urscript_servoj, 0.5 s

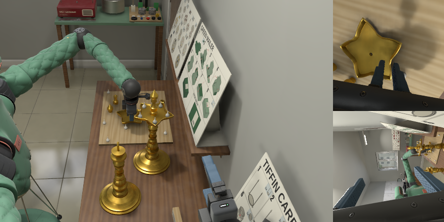R joints 127 79 -97 62 0 98 -160, 624 -750 534, 15 99 7, 17 4 -99, 110. L joints 104 38 -101 116 93 -95 -117, 676 110 58, 6 22 -97, -24 -94 -23, 18. Torso joints 465. Camera 338 -1176 1087, 31 74 -59, 94 -34 5
servoj([2.2164, 1.3862, -1.6968, 1.0883, 0.0031, 1.7085, -2.7905]) # right
rq_move(0) # right
servoj([1.8149, 0.6584, -1.7558, 2.0278, 1.6187, -1.6533, -2.0441]) # left
rq_move(213) # left
set_torso([0.465])

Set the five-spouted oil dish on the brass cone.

servoj([1.7831, 0.6597, -1.7707, 2.0310, 1.5816, -1.6353, -2.0309]) # left
